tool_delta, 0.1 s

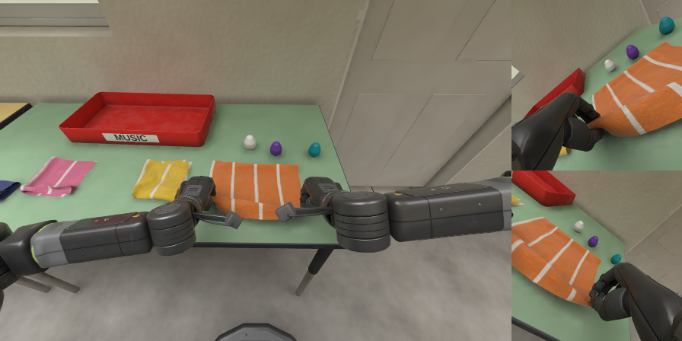R 125 440 280, -5 99 15, 1 -15 99, 0, tips 15 45 121, 21 54 124, 4 55 124, -12 52 122, -28 54 109. L -125 479 328, 0 95 31, -1 31 -95, 0, tips 15 -42 122, 21 -55 125, 4 -53 124, -13 -50 122, -27 -51 110. Base. Head 0 40. Camera 512, 0 74 68, 100 0 0

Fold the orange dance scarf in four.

R500481518504500500501t501505498i499496498m500498499r500500500l500500500 L500507504500500500500t501492497i499507497m500502499l500500500 B500500500
